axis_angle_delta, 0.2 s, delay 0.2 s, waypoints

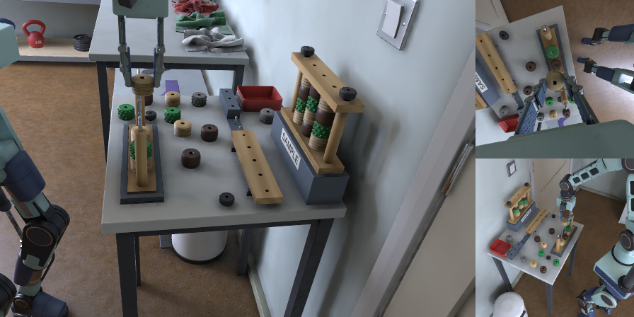R 436 72 208, 0 0 -100, -92 -39 0, 41. Camera 726 -631 541, -9 82 -57, 98 19 11

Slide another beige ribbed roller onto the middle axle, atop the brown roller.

position: -0.5 -0.6 -1.9; rotation: -0.95 0.31 -0.03 0.1; gripper: 3.0
